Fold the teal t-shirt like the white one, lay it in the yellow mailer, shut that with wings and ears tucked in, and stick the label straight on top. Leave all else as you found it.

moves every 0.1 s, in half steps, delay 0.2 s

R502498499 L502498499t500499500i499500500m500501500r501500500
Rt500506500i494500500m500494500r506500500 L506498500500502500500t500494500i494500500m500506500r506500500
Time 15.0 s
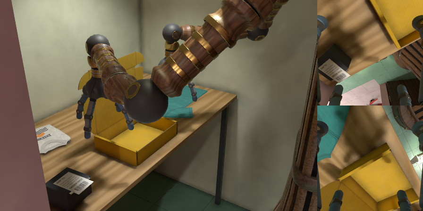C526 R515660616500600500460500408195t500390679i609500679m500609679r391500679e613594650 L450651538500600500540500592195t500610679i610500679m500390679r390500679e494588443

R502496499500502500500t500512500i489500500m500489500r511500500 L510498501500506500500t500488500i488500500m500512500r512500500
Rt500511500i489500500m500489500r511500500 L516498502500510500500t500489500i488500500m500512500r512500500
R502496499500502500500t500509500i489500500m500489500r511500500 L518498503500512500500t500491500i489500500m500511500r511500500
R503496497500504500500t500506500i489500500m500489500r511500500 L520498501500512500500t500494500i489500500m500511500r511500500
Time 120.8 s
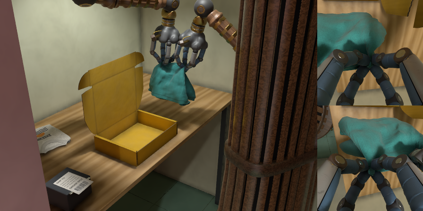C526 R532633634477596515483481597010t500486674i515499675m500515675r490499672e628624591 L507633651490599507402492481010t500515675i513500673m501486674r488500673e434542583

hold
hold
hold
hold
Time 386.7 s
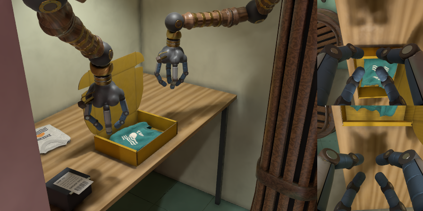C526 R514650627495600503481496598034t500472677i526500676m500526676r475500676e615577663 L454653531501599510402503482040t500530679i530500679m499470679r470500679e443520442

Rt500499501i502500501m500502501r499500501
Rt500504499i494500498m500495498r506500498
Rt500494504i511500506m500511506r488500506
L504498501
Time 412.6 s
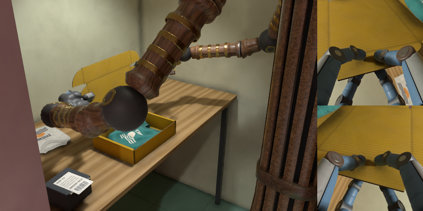C526 R474651639417530454447432551030t500475679i525500679m500525679r476500679e629605635 L426651570515531594566568467030t500524678i525500679m500475679r475500679e484589433

R535498501e521502498 L514496471
R532498503500498500500e518502497 L511498474
R530500504500496500500e513500499 L507498475501502498500
R528500506500494500500 L507498475500506500500
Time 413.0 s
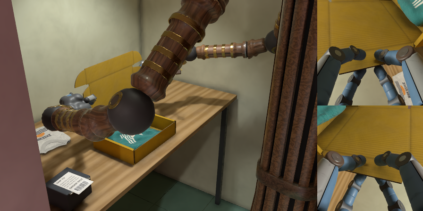C526 R480650639416530454447432551030t500475679i525500679m500525679r476500679e634605635 L428650564514531594566568467031t500525679i525500679m500475679r475500679e487589429

R527500507500492500500 L505500474500508500500
R523498506500492500500 L502500478500508500500
R519498507500490500500t500503500i497500500m500497500r502500500 L501498482500508500500t500497500i497500500m500503500r502500500
R514500508500488500500t500505498i493500497m500493497r506500497 L500498485500512500500t500496498i495500498m500504498r504500498e475488510
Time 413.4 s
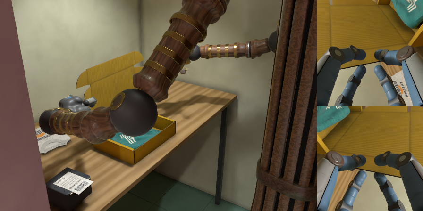C526 R486651640418531451445432549030t500475679i525500679m500525679r476500679e638605635 L429651558518531593565567465031t500525679i525500679m500475679r475500679e488588427

R512500510500484500500t500511494i484500492m500485492r515500492 L499498489500516500500t500491495i487500493m500512494r512500494e464486519
R508498508500480500500t500517490i475500485m500475485r525500485 L496498493500520500500t500497500i497500500m500504500r504500500e455484529
R508496508500476500500t500516490i476500485m500476485r524500485 L496496493500524500500t500496498i493500497m500506497r505500497
R509498507500472500500t500513493i481500488m500481488r519500488 L498496493500528500500t500504503i505500504m500495504r495500504
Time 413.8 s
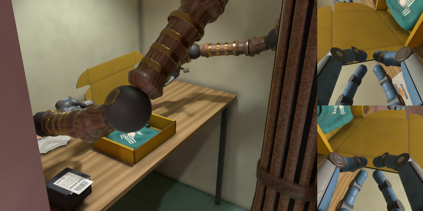C526 R490651642424531443440432543013t500483675i515500674m500515674r485500674e633602640 L429651554527531591561567459017t500519676i517500676m500482676r482500675e481585430

R506496508500472500500t500491506i511501507m500511507r489501508 L497496495499528502500t500498501i499500502m500501502r500500502
R504494507500474500500t500493506i509500507m499509507r491500508 L499496496500526500500t500499502m500499503r499500503
R505494505500478500500t500495504i507500506m499507506r493500506 L499494496500522500500t500496501i496500501m500504501r503500501
R505496504500484500500t500501502i501500503m499501503r500500503 L501496498500516500500t500496500i496500500m500505500r505500500
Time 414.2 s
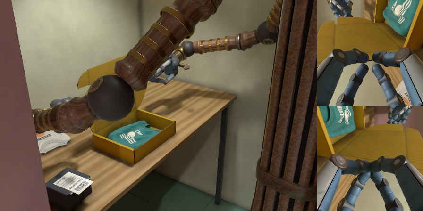C526 R491651643435531430434432532004t500487674i510499673m500511673r490499672e625597646 L428650553543531585553568449020t500520678i519500678m500481678r480500678e473582437

R506498502500490500500t500504501i497500501m500497501r503500501 L502496499500512500500t500498499i497500498m500503498r503500499
R504498499500494500500t500505500i496501500m501495500 L504496499t500492496i487500493m500513493r512500494
Rt500506497i490501495m501490495r510501495 Lt500499500i499500500m500501500r502500500
Rt500502500i498501500m501498500r501501500 Lt500497498i494500497m500506497r506500497
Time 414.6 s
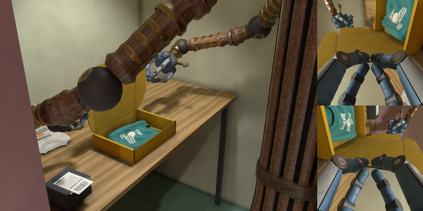C526 R491650644445531422430432523015t500483679i517499679m499517679r484499679e616592650 L428650552554530579546567442010t500515679i515500679m500485679r484500679e467580444

Lt500499500i499500500m500501500r501500500
Rt500499501r498500501 Lt500496498i494500497m500506497r506500497
Lt500499500i498500499m500502499r501500499
Lm500502499
R502500501
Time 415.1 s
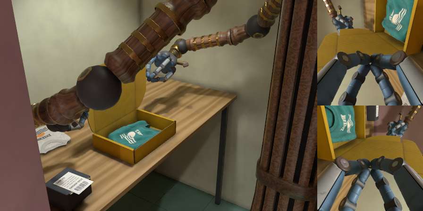C526 R491650644446531422430432522008t500486679i514500679m500514679r486500679e615592650 L428650552554531578546567442005t500513678i511500677m500488677r488501677e466580445

hold
R504498501
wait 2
R491496502502502501500t500501500i497500499m500497499r502500499 L492498512499502502500t500499501i500500502m500500502r501499502
R481496503t500506497i491500495m500490495r509500495 L483500524t500499499i498500499m500502499r501499499e472492542
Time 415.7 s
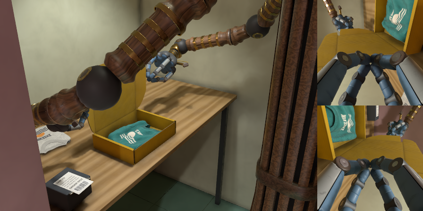C526 R491650644446531422430432522008t500486679i514500679m500514679r486500679e615592650 L428650552554531578546567442005t500513678i512500677m500488677r487501677e466580445

R482498497t500502499i497500498m500497498r503500498e474488505 L491500525t500498499r502500499
R490500491t500506497i490500495m500490495r509500495 L506500516i497500498m500504498r503500498
R497498487t500502499i497500498m500497498r503500499 L514496510t500497499i496500498r504500499
R502498484 L515496506m500504499
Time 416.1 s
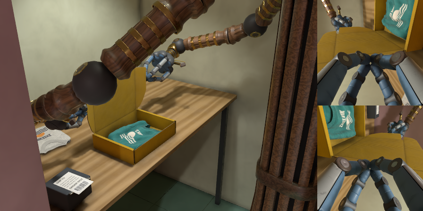C526 R487650644445531422430432522005t500488678i512500678m500512678r488500678e612590651 L425650556555531577545567441005t500513678i512500678m500488678r487500678e463579450

R506498487 L514496502
R506498487 L514498502
R506500487t500502499 L516500502t500499501i500500501m500499501r500500501
R506500487 L518500503t500498499i497499499m500503499r503499499
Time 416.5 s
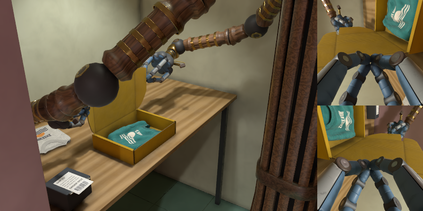C526 R487650641445531423430432522004t500488678i511500678m500512678r488500678e613591650 L428650557555531578545568441004t500513678i512500678m500489678r488501678e464579448

R506500485 L520500503t500497498m500504498r504499498
R505500483 L520500503t500499500i500499500m500499501r501499500
R505500481 L521498506m500498501
R506500479 L521498506t500499500
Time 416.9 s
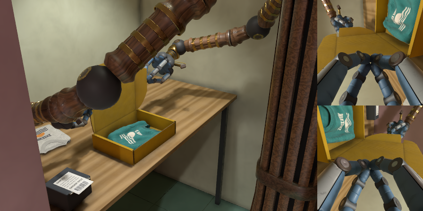C526 R488650638445531423430432523004t500488678i512500678m500512678r488500678e615593649 L431650558555531578545568441004t500513679i512501679m500490678r488501679e467581446

R503500480 L521498506
R501498480 L521498508m500497501
R501498480 L520498510e498498501
R501500480 L520498510m501497502
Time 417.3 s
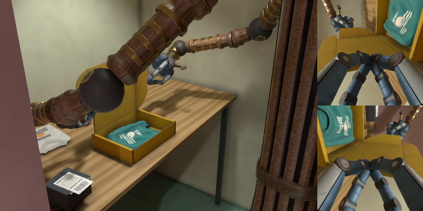C526 R488650635445531423430432523004t500488678i512499678m499512678r488500678e618595647 L434650559555531578545568441004t500513679i513500679m500489678r487500680e469582444

R501500480e498500501 L520498510
R499500481 L518498509
R498500483 L518498509m501496502
R499500481i495501498 L516498511m501496502
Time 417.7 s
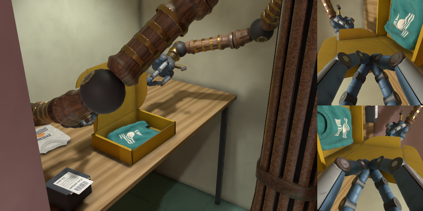C526 R488650631445531423430432523004t500487678i513499678m500511677r488499678e619595647 L438651560555531578545568441004t500513679i513500679m500489678r487500680e469582443

R498500483i495501498 L514498510
R498500485 L512498508
R499500489 L511498507m501496503
R500500492 L509498505
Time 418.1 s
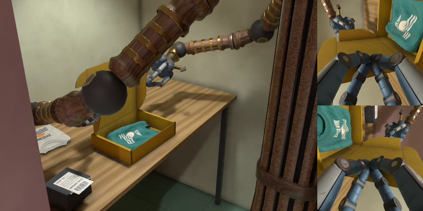C526 R487650628445531423430432523003t500487678i513499679m500510677r488499678e619596646 L440651562555531578545567441005t500513679i513500679m500489678r487500680e470582442

L507498504
hold
hold
Lm502496501
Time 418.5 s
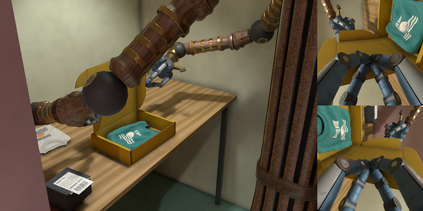C526 R487650628445531423430432523003t500487678i513499679m500510677r488499678e619596646 L440651562555531578545568441005t500513679i513500679m499488679r487500680e470583442

hold
R501500496 L505498504
R502500494 L507498504
R500500492 L509498505r501500499
R501500490r503500498 L511498505501502502500
R501500490501498502500m501499500 L512500503
R503502488503498505500 L512500501503502505500
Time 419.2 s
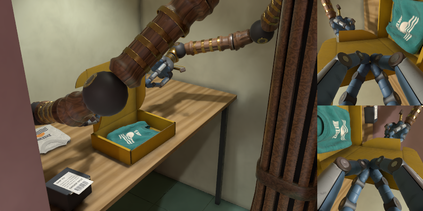C526 R486650627445531423430432523003t500487678i513499679m500510676r488499678e619597645 L441651563555531578544568441006t500513679i513500679m500488679r487500679e470583443

R507504489505498505500 L513502499504502507500
R511504489506498508500 L515504498504502507500m502498502
R513506489506496510500 L516504494506504508500e504504499
R516508488508494510500 L515506490508504510500e504504499
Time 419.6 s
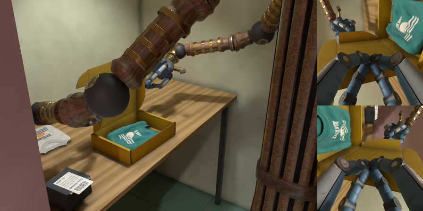C526 R487651625445531423432429520002t500487678i513499679m500510676r488499678e620598644 L443652563555532578541571442006t500513679i513500679m500487679r487500679e472584442

R516508488509494511500 L515508490507504512500m501498501
R516508486509496513500 L517510490509506513500
R518510486509496513500 L519512491509506513500m501499500
R518512488509494513500 L519512491509506513500
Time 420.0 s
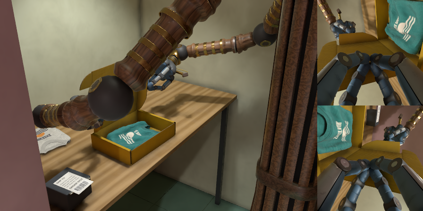C526 R489653623445531423437424514003t500487678i513500679m500510677r488499678e622599642 L445653561554532578535576445006t500513679i513500679m501487680r487500679e474585440

R518512488509494513500e503502497 L517512490509504513500m500501499
R517512490509494513500e505504497 L516512488507504512500m499502499
R517512492509494513500 L515512490507506512500
R515514490509494511500 L515512492509506513500
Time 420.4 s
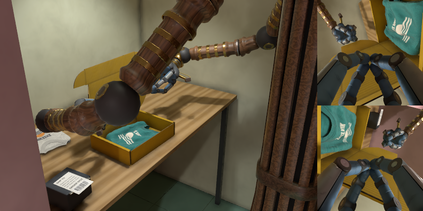C526 R492655620445531423444417507003t500488678i513500679m500511677r488499678e625602640 L449656559555531578525583449007t500513679i513500679m501486680r487500679e478588439

R515514490509496511500 L515514490509506513500
R517512490507496512500 L515514490509506513500
R515512492507496512500 L515514492508504510500e505506504
R512512493508496510500 L512514493508504510500
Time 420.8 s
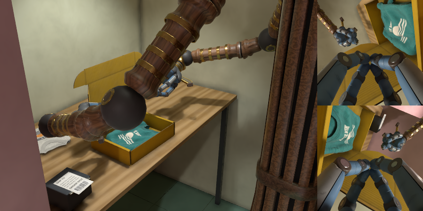C526 R495659618445532423452412499003t500488678i513500679m500511677r488499678e627604637 L451659557555531578515588454006t500513679i513500679m500487680r487500679e482591438

R512510495506496508500 L508510494506504510500
R509508496505496505500 L507506496502502507500
hold
Rr503501498
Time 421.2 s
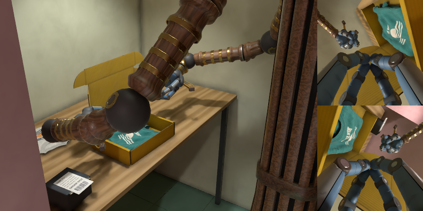C526 R498662617445531423459409492003t500488678i513500679m500511677r488499678e629606634 L454663555555531578506591459006t500513679i513500679m500487680r487500679e484592438

hold
hold
R506494508498502499500t500502499i496500498m501499500r503500499 L497494497t500503500i502500500m500498499r498500500
R507488519497504497500t500499500i499500499m501502501r500501500 L488488490497500497500t500502500
R512482532496504493500t500495500i504500499m500507501r496500500 L476480483494498492500t500505500i505500500m500495500r495500500
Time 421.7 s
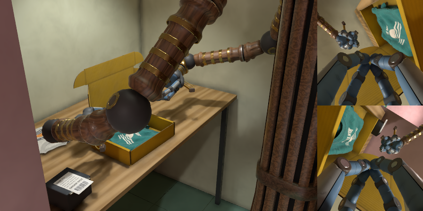C526 R498662617445531423460409492003t500488678i513500679m500511677r488500678e629606634 L454663555555532578505591459007t500513679i513500679m500487680r487500679e484592438

R513476543495506488500t500497501i503500500m500505501r497500501e504478530 L465474478491496489500t500502500i502500500m500498500r498500500
R514470556492508483500t500493501i508500501m500508501r492500501 L457468476489496489500t500506500i506500500m500494500r494500500
R515466560490510483500t500497501i504500501m500504501r496500501 L451464474487496488500t500502500i502500500m500498500r498500500e456462500
R512464561490510483500t500493500i508500500m500507500r493500500 L449464475485496486500t500506500i507500500m500493500r493500500e453460504
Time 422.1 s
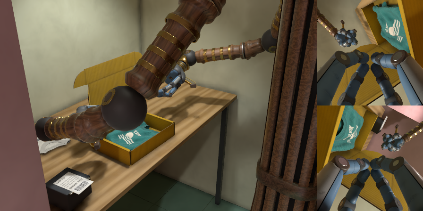C526 R500658623444532424455411496012t500484679i515500678m501515678r485500678e631604637 L448660551555532577511589455014t500517679i516500679m500483679r484500679e481589437

R509464558491508481500t500499500i502500500m499502500r498500500 L448462477485496486500t500502500i502500500m500498500r497500500e456462509
R503466549491508481500t500494500i507500500m499506500r493500500 L454462485485496486500t500506500i507500500m500493500r493500500e461466512
R498468543492510483500t500498499i502500500m500502500r497500500 L457464492485494486500t500502500i502500500m500498500r498500500e463468515
R492468537492508485500t500493500i507500500m500507500r492500500 L460468501487494486500t500507500i507500500m500493500r493500500e464470519
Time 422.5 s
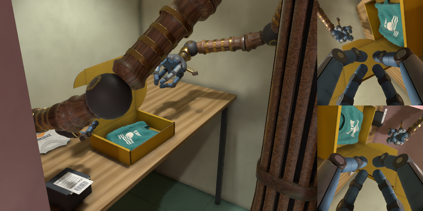C526 R502651636443535425442418506023t500478679i521500679m500521679r479500679e632598645 L437652546556535575521582446024t500522679i521500679m500479679r479500679e472581437

R485470533490508485500t500498500i502500500m500502500r498500500 L462470508487494488500t500502500i502500500m500498500r498500500
R479472532492508483500t500493500i507500500m500507500r493500500 L461472514487492488500t500507500i507500500m500493500r493500500
R477474529492508483500t500498500i503500500m500503500r498500500 L460472516487492488500t500502500i503500500m500497500r497500500
R478476527492506485500t500493500i508500500m500508500r493500500 L465474515488494490500t500507500i508500500m500493500r493500500
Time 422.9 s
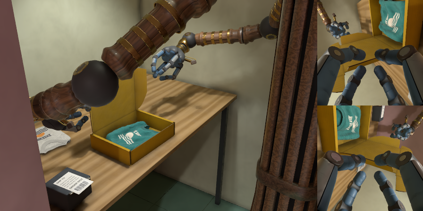C526 R499645645443537426433427515033t500473679i526500679m500526679r473500679e630592651 L427646546557537573532573439034t500527679i526500679m500474679r474500679e464574440

R482478522493506488500t500498500i503500500m500503500r497500500e469472523 L471476515490494491500t500502500i503500500m500497500r497500500
R484480514496506491500t500493500i507500500m500507500r493500500e476476518 L479480517492494492500t500507500i507500500m500493500r493500500
R483482508496504493500t500498500i502500500m500502500r497500500e478482513 L485482517493494494500t500502500i502500500m500497500r497500500
R485486502496504493500t500493500i507500500m500507500r493500500e475488510 L489484518493496496500t500507500i507500500m500493500r493500500
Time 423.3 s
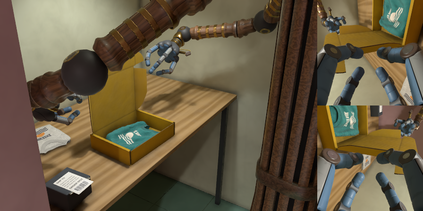C526 R494640651444539427426437522045t500468679i532500679m500532679r468500678e624587656 L418641549556539573541564434045t500533679i532500679m500468678r468500679e459569445

R483486502496504493500e478488506 L493484519493496496500
R484488500497504495500e478488506 L495486519495496495500t500504500
R488490499497504495500 L495488517497496495500
R492492498 L499490512497498497500
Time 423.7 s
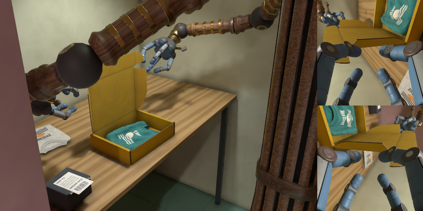C526 R489637652445541427423443527058t500461679i538500679m500538679r462500678e620583659 L415637554556541572546557432058t500539679i538500679m500462678r462500679e455566449

R496494499 L502492509
R500496500500500500500
hold
R502498499
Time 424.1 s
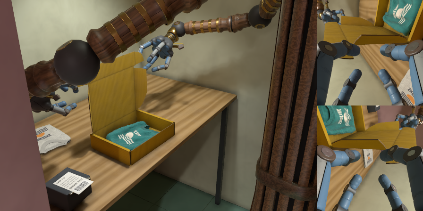C526 R487636652444541428422445529060t500460679i540500679m500540679r461500679e619582660 L414636557556541572548555432060t500540679i540500679m500460679r461500679e454565450

hold
hold
hold
R500498494 L509498507e495496509
R495498486 L513498514e495496509
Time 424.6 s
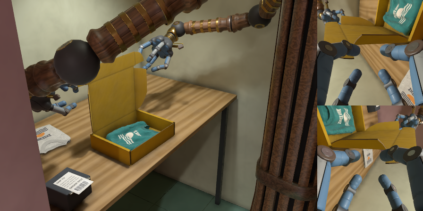C526 R487635652445541428422445529060t500460679i540500679m500540679r461500679e618582660 L414636556556541572548555432060t500540679i540500679m500460679r461500679e454565450

R489500478499502498500 L517498519498498499500e495500509
R485500477497502497500 L518498524497498497500
R482500474497502497500 L522498525497498495500
R482500474495504495500 L522500527495496495500
